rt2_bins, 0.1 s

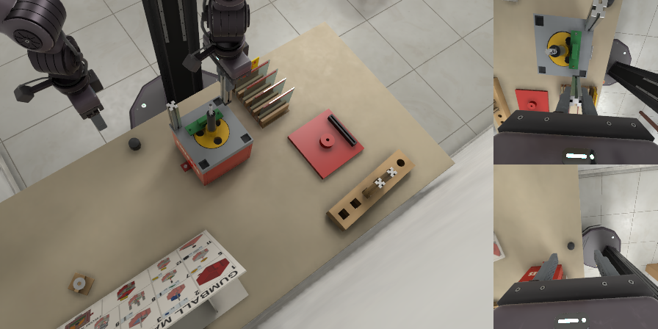R 357 -205 1002, 0 0 -100, -91 -42 -1, 70. L 339 102 1033, 0 1 -100, -90 -43 0, 19. Base. Camera 816 9 1783, -34 13 -93, 18 98 7

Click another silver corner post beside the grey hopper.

0 128 128 128 128 128 128 92 125 124 124 128 128 128 254 128 128 128
